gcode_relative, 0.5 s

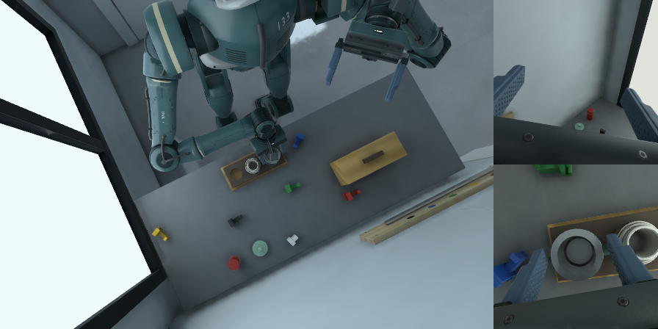R 374 -30 80, 40 7 -91, 17 -98 0, 69. L 359 123 577, 76 -64 -7, -64 -74 -20, 110. Base. Camera 504 -159 1213, -11 3 -99, 33 94 -1

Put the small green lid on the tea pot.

T1 G91 G1 X31.2 Y-17.5 Z29.4 A0.0 B-0.6 C-1.5 S61.6
